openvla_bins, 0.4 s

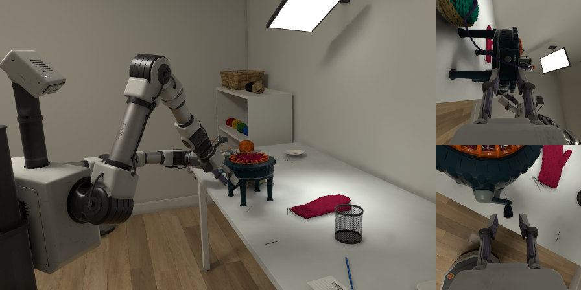R 41 129 1391, 56 72 40, 68 -12 -73, 42. L 19 67 1600, 91 6 -41, -5 -97 -24, 34. Camera 582, -4 -97 -24

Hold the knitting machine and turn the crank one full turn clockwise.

140 145 136 129 128 130 112 128 128 128 128 128 128 54
